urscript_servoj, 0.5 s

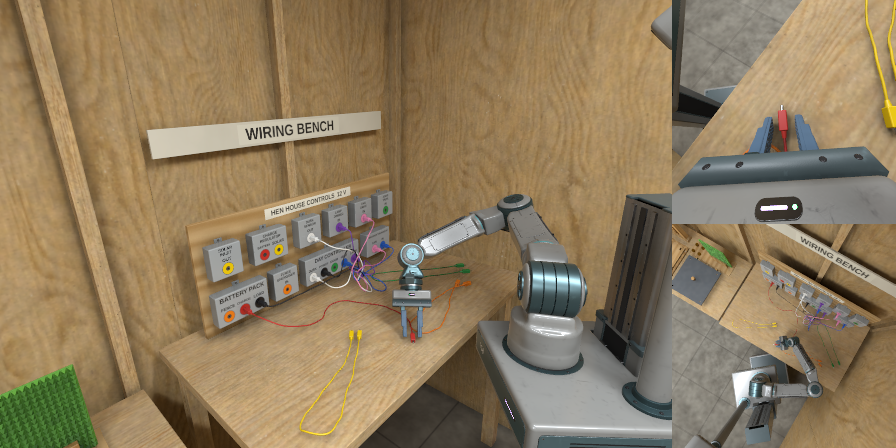R joints 104 79 75 125 -53 63 -83, 335 -171 18, 3 57 -82, 100 -4 0, 31. Torso joints 520. Base. Camera 445 765 658, 9 -95 -31, -100 -8 -5
servoj([1.8202, 1.3856, 1.3110, 2.1838, -0.9297, 1.0938, -1.4415])
rq_move(184)
set_torso([0.520])
set_base([0.000, 0.000, 0.0000])

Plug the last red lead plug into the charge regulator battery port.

servoj([1.8185, 1.3864, 1.3050, 2.1823, -0.9328, 1.0903, -1.4439])
set_base([0.000, 0.000, 0.0002])
